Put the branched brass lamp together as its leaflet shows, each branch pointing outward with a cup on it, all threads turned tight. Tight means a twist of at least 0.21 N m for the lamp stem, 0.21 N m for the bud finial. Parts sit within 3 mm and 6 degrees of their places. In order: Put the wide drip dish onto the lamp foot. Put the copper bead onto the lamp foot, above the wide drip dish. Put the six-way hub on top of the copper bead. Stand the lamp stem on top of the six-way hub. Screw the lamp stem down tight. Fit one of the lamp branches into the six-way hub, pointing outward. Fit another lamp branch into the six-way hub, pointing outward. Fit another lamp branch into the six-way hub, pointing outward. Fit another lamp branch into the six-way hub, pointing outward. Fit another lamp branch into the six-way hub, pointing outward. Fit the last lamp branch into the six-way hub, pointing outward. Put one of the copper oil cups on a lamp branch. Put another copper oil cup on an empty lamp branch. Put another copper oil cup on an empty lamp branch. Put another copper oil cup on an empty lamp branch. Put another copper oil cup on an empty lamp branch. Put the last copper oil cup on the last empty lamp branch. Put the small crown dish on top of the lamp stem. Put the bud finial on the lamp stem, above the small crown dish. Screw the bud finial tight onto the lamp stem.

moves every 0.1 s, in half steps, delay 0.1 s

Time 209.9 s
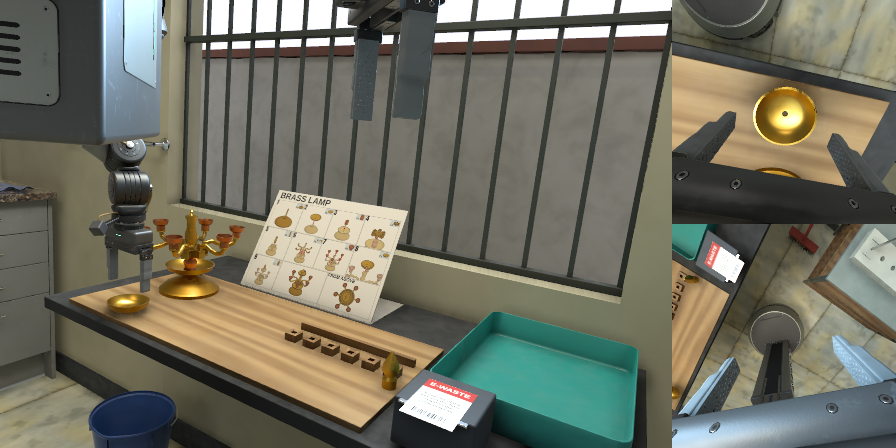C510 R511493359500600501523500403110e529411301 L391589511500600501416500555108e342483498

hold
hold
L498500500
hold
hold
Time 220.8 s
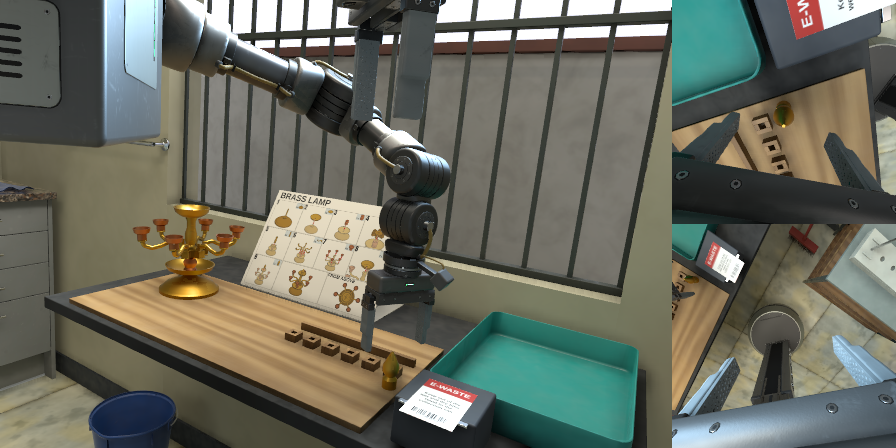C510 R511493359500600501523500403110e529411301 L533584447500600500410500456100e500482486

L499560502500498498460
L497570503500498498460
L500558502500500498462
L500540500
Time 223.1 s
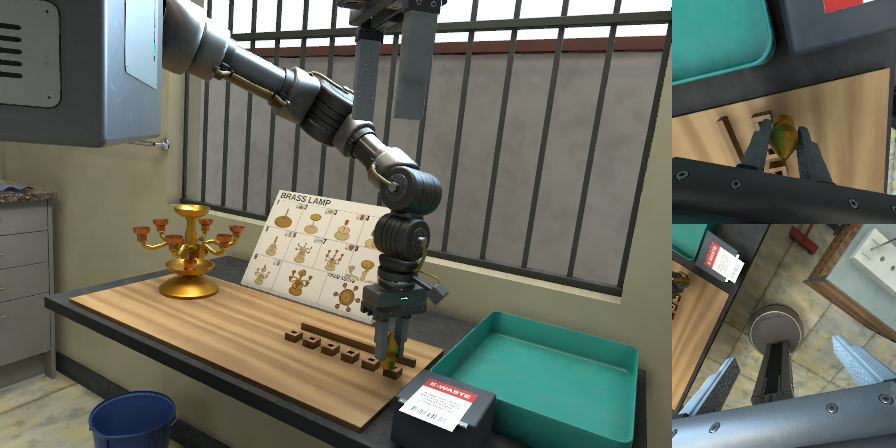C510 R511493359500600501523501403110e529411301 L531590453500600500417500444029e496487490

L461458584498408500500
L456460581500402500500
L452460580500398502500
L449460577500400502500
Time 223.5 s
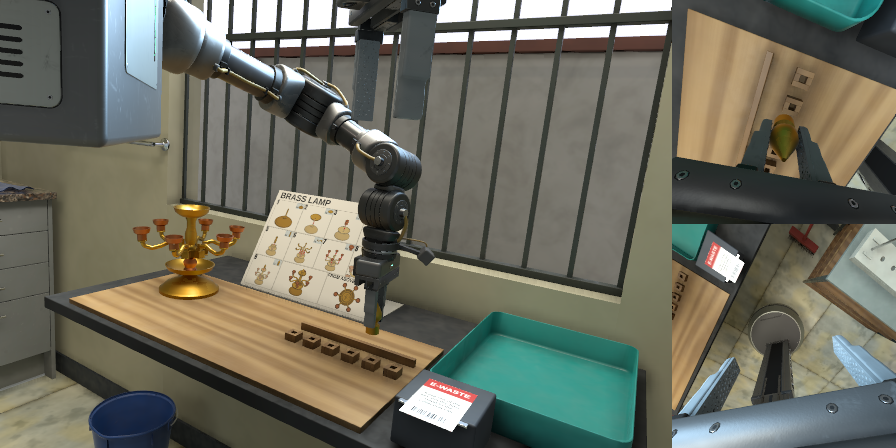C510 R511493359500600501523500403110e529411301 L524582470501600500464500407029e485483507

L447462577500400500500
L445462576500398500500
L442462574500398500500
L440462573500400502500e431464552
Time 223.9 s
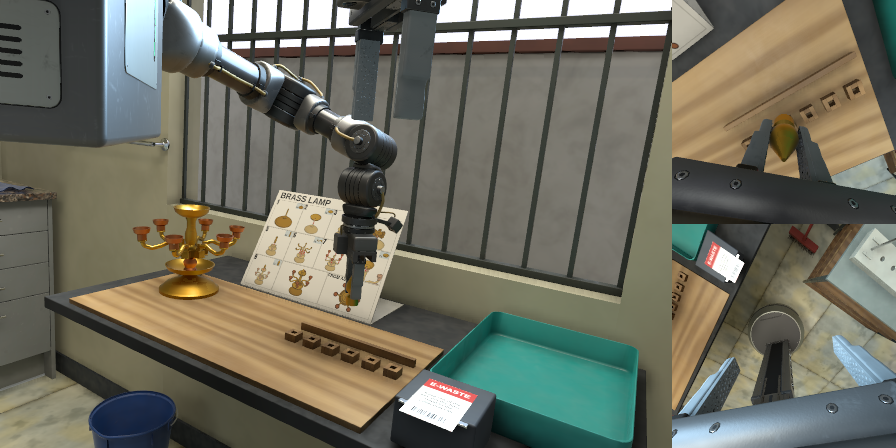C510 R511493359500600501523501403110e529411301 L514574486501600500533500406029e471481520

L437464571500400502500e430458549
L437464567500398500500e421462547
L434464566500398500500e414472542
L434464566500400500500
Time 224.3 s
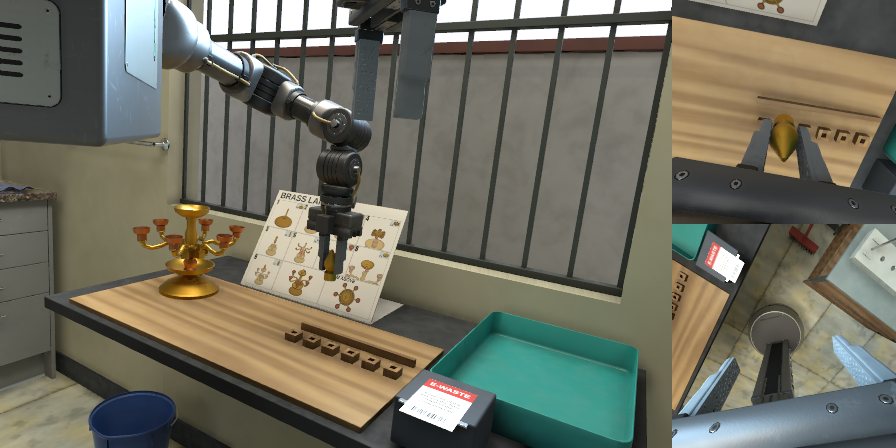C510 R511493359500600501523501403110e529411301 L502567500500600500586500449029e456474531

L432464567498398500500
L431466563498400500500
L429466561500398502500
L426466558500400502500
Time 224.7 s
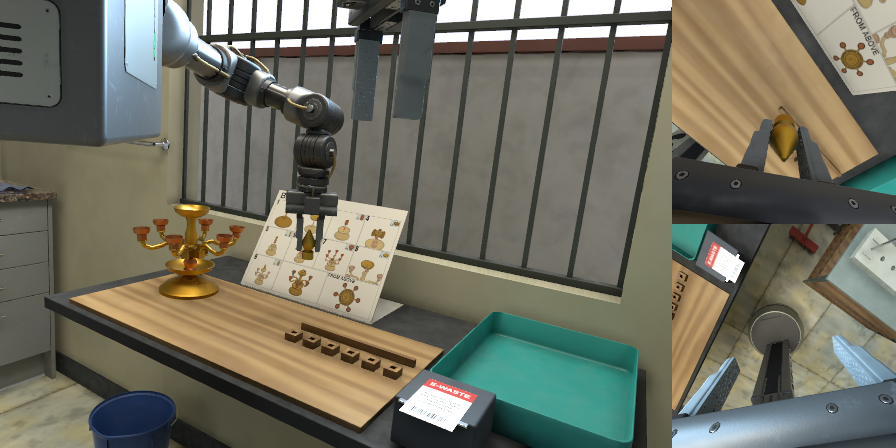C510 R511493359500600501523500403110e529411301 L488560514500600500598500517029e437469537

L425466556500400500500
L423468556500400500500
L423468554500400500500
L420470553500400500500
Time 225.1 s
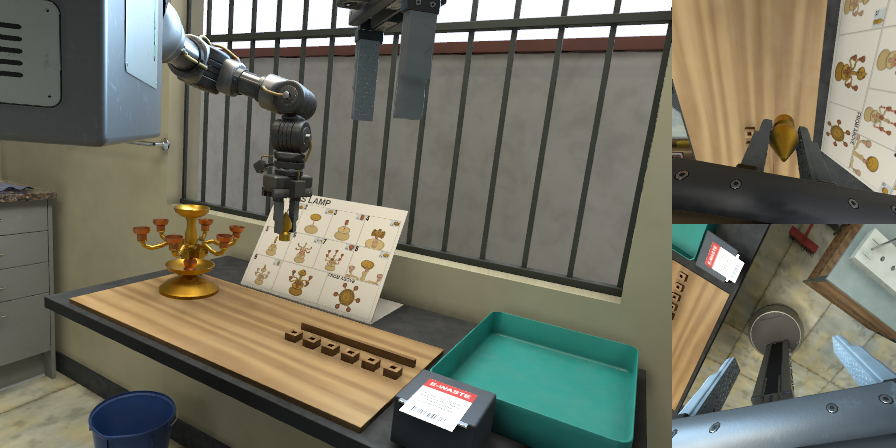C510 R511493359500600501523501403110e529411301 L474554525500600500564500577029e419464540

L420470551500400500500
L418470550500398500500
L417470548500400500500
L414472544500400500500
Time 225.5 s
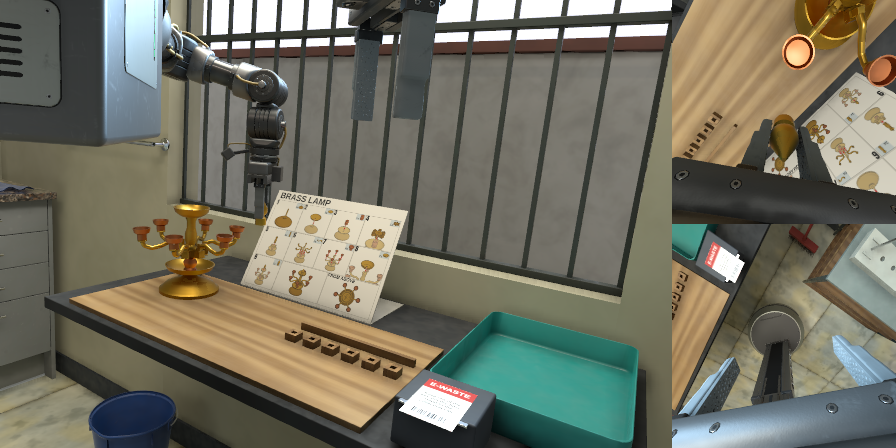C510 R511493359500600501523500403110e529411301 L457548536501600500499500600029e400459539

L411474541500400500500
L410476537498400500500
L410478537500400500500e431458470
L409482533500402502500e434458469
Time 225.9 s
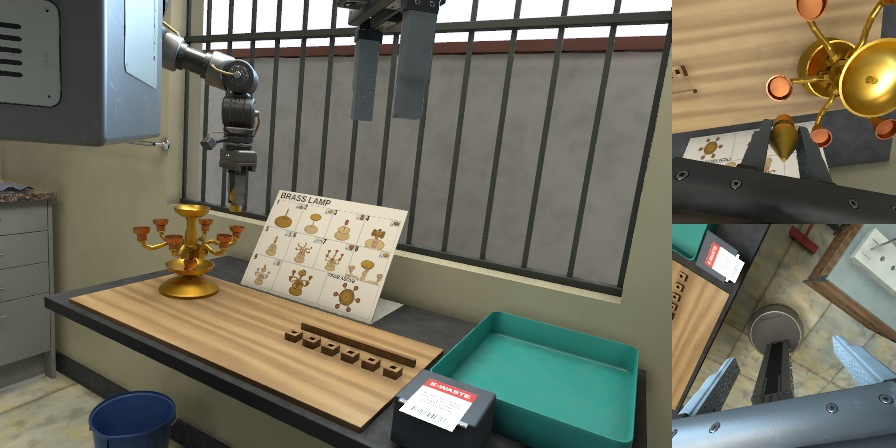C510 R511493359500600501523500403110e529411301 L440543545501600500435500576029e384453534

L408484527500408502500e438462466
L414492519500424500500e440474466
L423500513500444500500
L442510508500464500500
